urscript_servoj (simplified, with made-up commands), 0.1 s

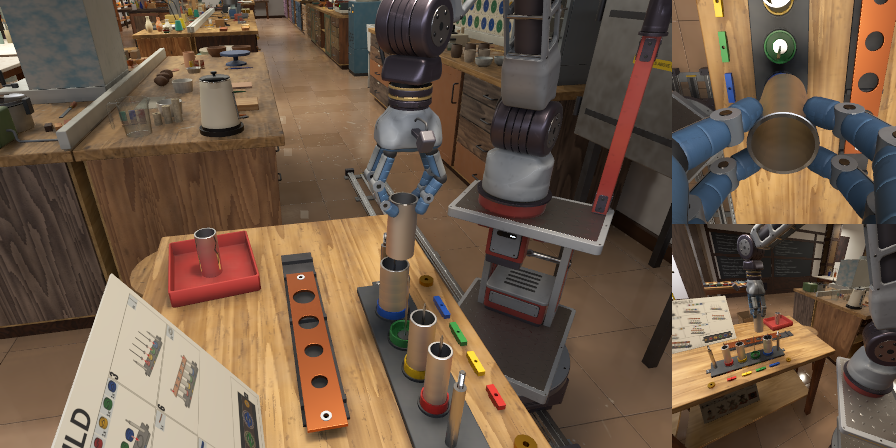R joints 6 17 101 0 62 39, 777 -54 267, 0 0 -100, 70 -71 0, 25, tips 19 -21 146, 18 20 146, -18 21 146, -18 -22 146. Torso joints 445. Base. Camera 1343 219 572, -71 -51 -48, -57 82 -2
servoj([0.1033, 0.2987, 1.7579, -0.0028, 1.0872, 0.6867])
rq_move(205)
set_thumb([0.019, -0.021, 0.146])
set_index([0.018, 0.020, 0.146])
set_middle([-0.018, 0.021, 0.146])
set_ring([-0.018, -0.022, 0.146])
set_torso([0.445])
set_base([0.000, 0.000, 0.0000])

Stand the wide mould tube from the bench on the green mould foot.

servoj([0.0588, 0.3338, 1.7224, 0.0030, 1.0843, 0.7291])
rq_move(234)
set_thumb([0.018, -0.010, 0.143])
set_index([0.018, 0.005, 0.141])
set_middle([-0.018, 0.006, 0.141])
set_ring([-0.018, -0.008, 0.142])
set_base([0.000, 0.000, 0.0002])
